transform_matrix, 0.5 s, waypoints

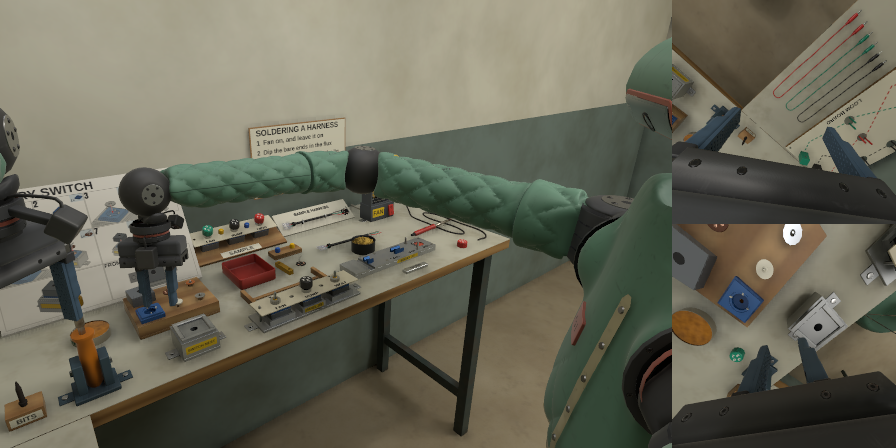R 871 -7 103, -5 11 -99, -93 -36 1, 37. L 754 313 262, 0 0 -100, 0 100 0, 110. Base. Camera 324 563 535, 30 -88 -37, -95 -31 -1
right matrix: 0.361 -0.931 -0.052 0.871 -0.925 -0.364 0.108 -0.007 -0.120 0.009 -0.993 0.103; gripper: 0.037
left matrix: -1.000 0.000 -0.002 0.754 0.000 1.000 0.001 0.313 0.002 0.001 -1.000 0.262; gripper: 0.110
base: 0.000 0.000 0.000

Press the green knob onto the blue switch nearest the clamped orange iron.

right matrix: 0.560 -0.823 -0.093 0.953 -0.811 -0.568 0.138 0.075 -0.166 -0.002 -0.986 0.086
left matrix: -1.000 0.000 -0.002 0.754 0.000 1.000 0.001 0.314 0.002 0.001 -1.000 0.261
